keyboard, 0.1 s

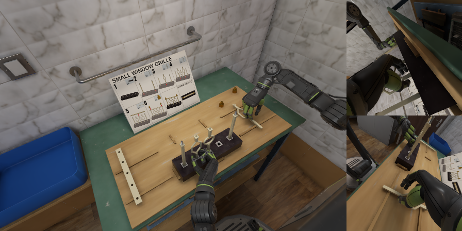R 327 669 567, 7 99 -16, -87 -1 -50, 27, tips 15 26 124, 23 68 126, 6 68 125, -10 40 66, -22 39 60. L 38 647 352, -47 13 87, -88 -3 -47, 22, tips 15 -28 124, 23 -66 126, 6 -65 125, -10 -40 66, -22 -39 60. Base. Camera 731, -7 74 66, 100 10 0

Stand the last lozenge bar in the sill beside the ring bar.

R> f5 x1 L> d1 r1 s6 x1
